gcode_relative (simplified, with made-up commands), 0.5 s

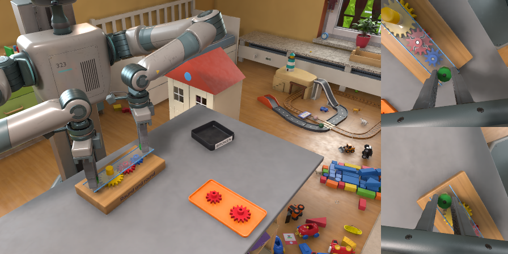R 536 -164 86, 0 0 -100, -88 48 0, 29. L 489 47 85, 0 0 -100, -94 34 0, 29. Base. Camera 1262 -381 738, -64 53 -55, 64 77 -1

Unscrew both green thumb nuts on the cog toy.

T1 G91 G1 X-0.4 Y-0.8 Z0.1 A0.0 B0.0 C0.0 S48.5
T2 G91 G1 X0.3 Y-0.1 Z0.2 A0.0 B0.0 C0.0 S44.3
